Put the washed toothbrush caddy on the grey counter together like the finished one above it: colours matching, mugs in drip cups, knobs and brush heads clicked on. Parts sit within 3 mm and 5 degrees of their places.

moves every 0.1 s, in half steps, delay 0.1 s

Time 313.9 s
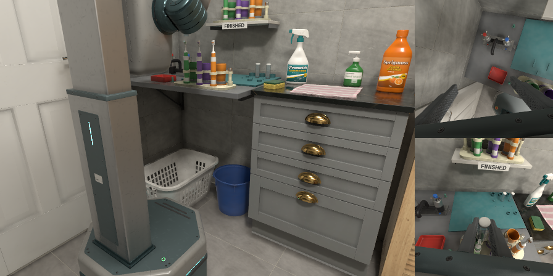C520 R482480601557561555569500428025e514396549 L448442645479595524595525483128e380388613

R499504496
hold
hold
hold
R499480496
R499464496498500501500
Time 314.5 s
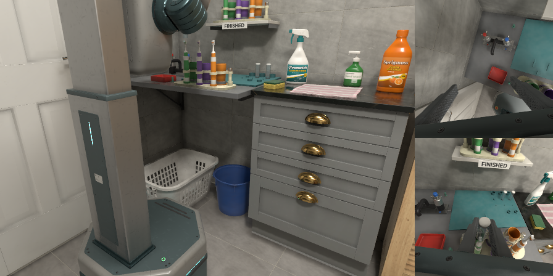C520 R481482600557562554569500428025e514396550 L448442645479595524595525483128e380388613

R499450496494502506500
R500450494488502514500
R498458494480500523500e563504472
R496470495475500529500
R496482493470500532500
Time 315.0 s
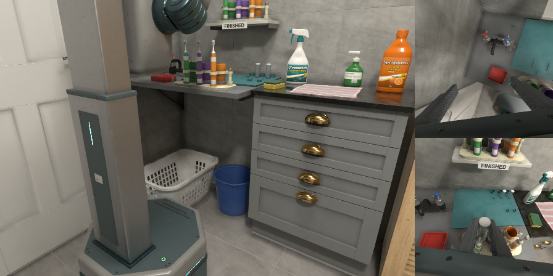C520 R481474600554568550569500427025e520395546 L448442645479595524595525483128e380388613

R494492494469500535500
R493500492469500535500
R491508492469500535500
R493518490471500534500
R491526492472500532500
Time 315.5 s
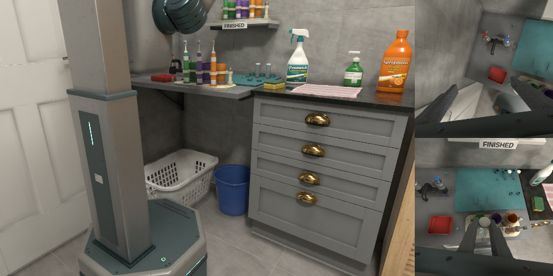C520 R479473599536587534568500427025e533401545 L448442645479595524595525483128e380388613

R493534492478500524500
R496538493486500515500
R498528494
hold
hold
